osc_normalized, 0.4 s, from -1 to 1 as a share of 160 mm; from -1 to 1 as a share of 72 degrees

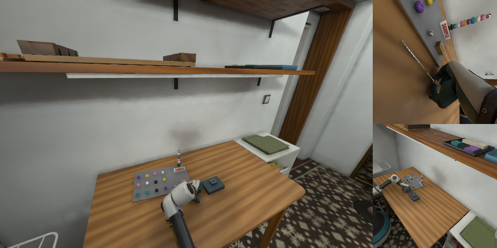R 488 -342 0, -19 -51 -84, 94 -35 0, 0, tips 18 35 105, 19 56 106, 7 43 73, -10 40 65, -22 39 58. Base. Camera 105 -47 628, 80 -44 -40, -47 -88 3

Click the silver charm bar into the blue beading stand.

[0.000, 0.000, 0.000, 0.000, 0.000, 0.000, 1.00, -0.001, -0.007, 0.011, -0.002, 0.009, 0.012, 0.001, 0.000, -0.016, 0.000, 0.000, -0.015, 0.003, 0.007, -0.007, 0.000, 0.000, 0.000]
